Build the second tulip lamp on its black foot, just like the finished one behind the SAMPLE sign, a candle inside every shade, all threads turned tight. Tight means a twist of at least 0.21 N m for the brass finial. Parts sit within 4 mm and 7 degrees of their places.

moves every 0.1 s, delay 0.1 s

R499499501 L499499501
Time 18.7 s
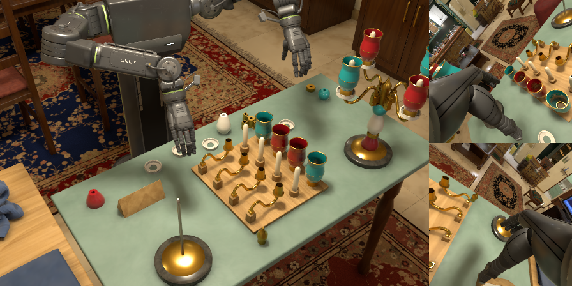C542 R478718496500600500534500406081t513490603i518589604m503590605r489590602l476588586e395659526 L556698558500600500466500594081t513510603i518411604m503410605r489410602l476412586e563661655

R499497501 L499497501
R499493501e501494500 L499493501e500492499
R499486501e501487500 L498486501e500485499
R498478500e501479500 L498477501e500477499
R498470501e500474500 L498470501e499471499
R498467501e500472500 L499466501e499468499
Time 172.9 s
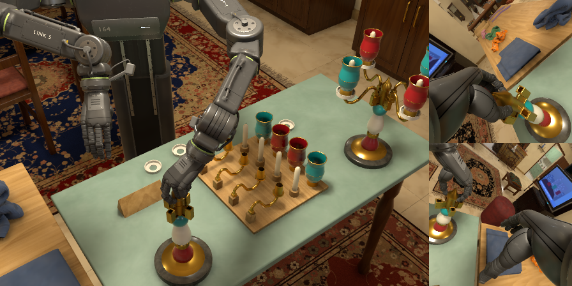C542 R436679453500600500509500400081t513490603i518589604m503590605r489590602l476588586e363620503 L477703432500600500583500556022t514477604i521440605m504443605r491464547l482465543e517649515

hold
L499498502500480499500t501483495i498510498e509487504
L499498502500460499500t500492498i499505499m500503499
L498498503500445500500t501500500i500499500m500499500
L498499503499440501500t501501500
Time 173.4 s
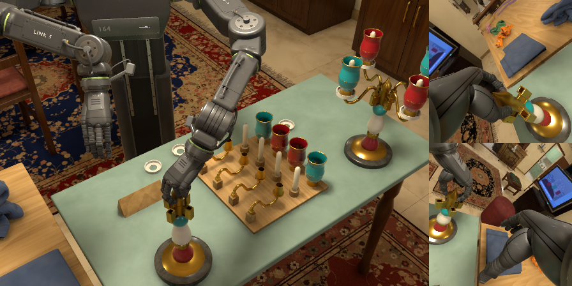C542 R436679453500600500509500400081t513490603i518589604m503590605r489590602l476588586e363620503 L477703432502600501568498574023t513478604i520440605m504443605r491464547l482465543e521642516

L498499502499438501500t500491498i499505499m501503499r500502508l500502507e490467497
L498499501499434501500t502477493i498512498m500511497r500502506l500502505
L499498500498436501500t504466485i498517495m500517493r500500502l500501502
L499497500497453500500t505465484i498518495m500517493r500500498
Lr500500498l501499498
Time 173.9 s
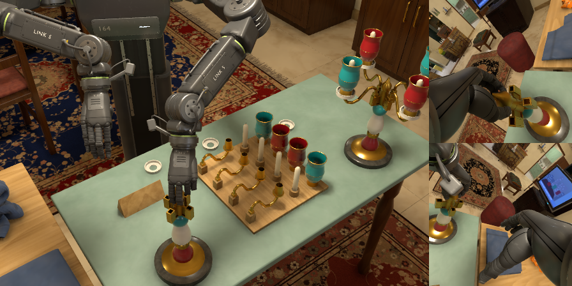C542 R436679453500600500509500400081t513490603i518589604m503590605r489590602l476588586e364620503 L477703433499600501490499599022t512477604i521442605m505443605r491466552l482467547e515633514

L500498500499489499500t506465483i497516495r500500498l501499498
L500498500t507465483r500499498
Lt508465483l500500498
Lr500499498l500500498
hold
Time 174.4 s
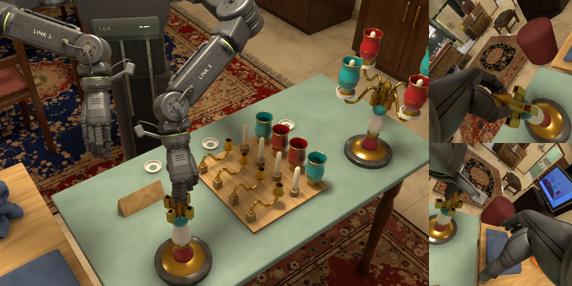C542 R436679453500600500509500400081t513490603i518589604m503590605r489590602l476588586e364620503 L477703433500600500474500597022t511477604i521442605m506443605r491465549l482466544e513633513

hold
L500498500500508500500
L500498500500518500500t508465483m498516493r500499499l500499500e508502503
L500498500500528500500
L500498500499533500500
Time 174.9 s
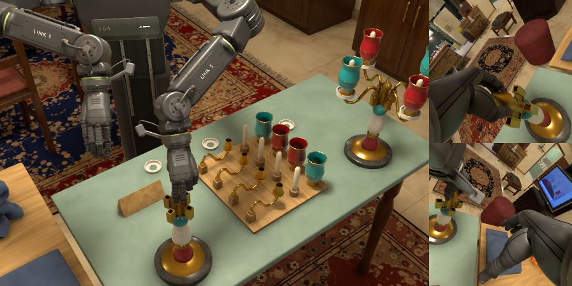C542 R436679453500600500509500400081t513490603i518589604m503590605r489590602l476588586e364620503 L477703433500600500484500599021t513477605i521442605m505444605r492464547l482465543e516633514

L499498500499536500500
L499498500499537500500
L499498500499537500500
L498498500499537500500
L498498500499536501500
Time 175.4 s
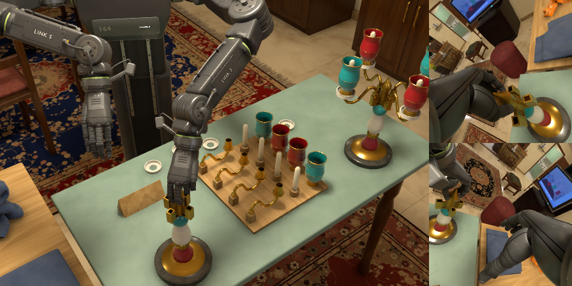C542 R437679453500600500509500400081t513490603i518589604m503590605r489590602l476588586e363620503 L477703433500600500532499595021t516477604i520441605m503445605r492464547l482465543e521638517

L498498501499536501500t501466483i498518494m501513494
L498498501500536501500
L498498501500536500500
L498498502499529500500
L498498502499518501500
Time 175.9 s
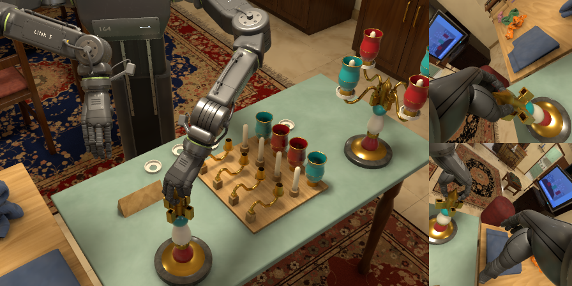C542 R436679453500600500509500400081t513490603i518589604m503590605r489590602l476588586e363620503 L477703432501600501573499569021t516476604i521441605m504445605r492464547l482465543e519648516

hold
Lt500466483
L498498502500501500500
hold
hold
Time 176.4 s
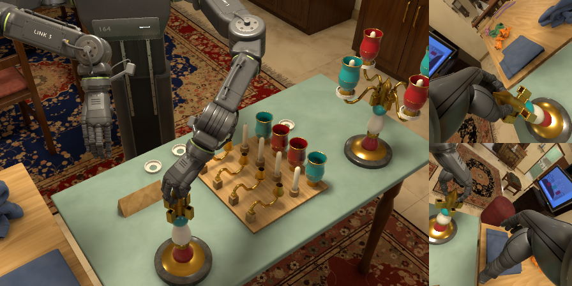C542 R436679453500600500509500400081t513490603i518589604m503590605r489590602l476588586e363620503 L477703432500600500580500560021t515476604i521441605m504444605r492464547l482465543e518649515

hold
L499498502500480499500t500477491i498512497m500510496e508486503
L498498502500460500500t500494498i500503499m500502499
L498498502500444500500t501500500i500499500m500499500
L499499503499439501500t501501500i500498500m500498500
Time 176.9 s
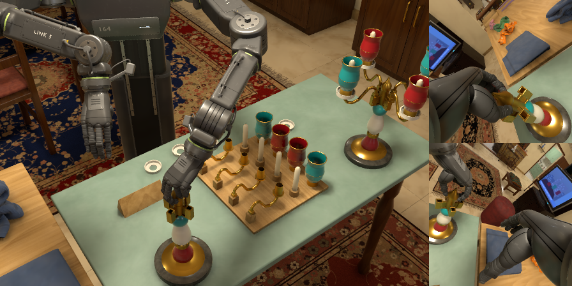C542 R436679453500600500509500400081t513490603i518589604m503590605r489590602l476588586e363620503 L477703432501600500563499577023t514478604i521441605m504444605r492464547l482465543e521642517

L498499503499436501500t499484497i498507499m501505499r500502507l501502506
L498499502499433501500t501471490i498514497m500512496r500502505l501502504
L499498500498441501500t504463483i497519494m500518492r500501502l500501502
L499498500498460500500r500500498l500500498
hold
